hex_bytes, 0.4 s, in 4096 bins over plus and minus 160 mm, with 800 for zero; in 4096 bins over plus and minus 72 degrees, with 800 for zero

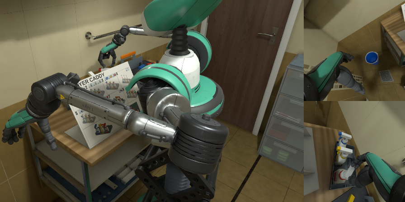R -230 586 1357, 2 100 0, -99 2 -10, 32, tips 15 23 124, 24 70 125, 7 70 125, -10 40 66, -21 39 60. L -298 462 531, 1 100 0, 94 -1 -35, 96, tips 15 12 123, 21 -106 124, 4 -106 125, -12 -107 122, -28 -104 102. Base. Camera 797, 2 52 86, 100 -4 0

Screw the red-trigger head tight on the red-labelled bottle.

7FD7FB8048077FA2DAA9B800800800800800800800800800800800800800800800800800800800800800000800800800800800800800800800800800800800800800800800800
